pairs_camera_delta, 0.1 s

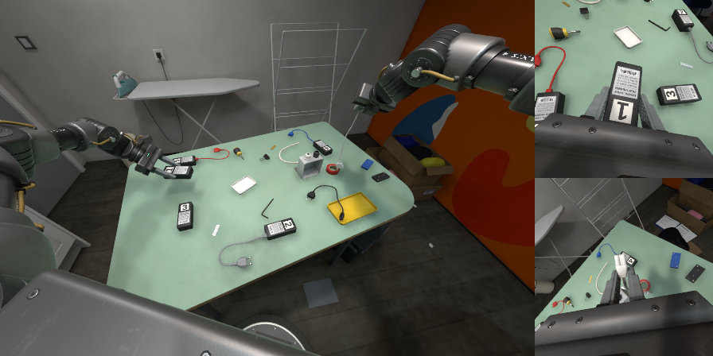R 327 -245 628, 5 -7 100, 95 31 -2, 14. L -381 -29 732, 74 44 52, -1 77 -63, 50. Base. Head 14 46. Camera 613, 0 -70 -72

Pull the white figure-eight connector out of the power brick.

R: position x=+22 y=-12 z=+12 rotation rx=+2.0 ry=-0.1 rz=+9.9 grip=-7 | L: position x=-42 y=+23 z=+21 rotation rx=-3.5 ry=-2.0 rz=-1.8 grip=-10 | base forward=+0 left=+0 turn_left=+0.0 | head pan=-0.1 tilt=+0.0
